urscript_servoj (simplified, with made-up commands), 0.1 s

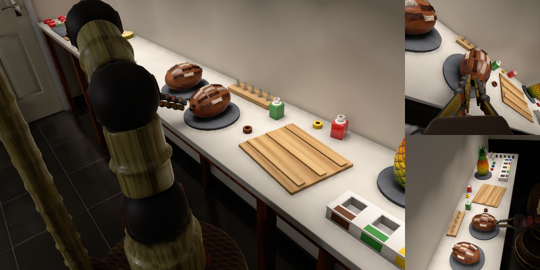R joints -42 9 54 70 -66 73 87, 615 199 942, 53 -69 -48, -36 -70 62, 10. Torso joints 119. Base. Camera -354 -273 1510, 77 32 -55, 32 -94 -11
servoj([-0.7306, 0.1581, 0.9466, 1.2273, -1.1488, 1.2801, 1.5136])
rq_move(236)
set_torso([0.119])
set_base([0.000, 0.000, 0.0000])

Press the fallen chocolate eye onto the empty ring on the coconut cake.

servoj([-0.7330, 0.1696, 0.9545, 1.2237, -1.1824, 1.3001, 1.5314])
rq_move(241)
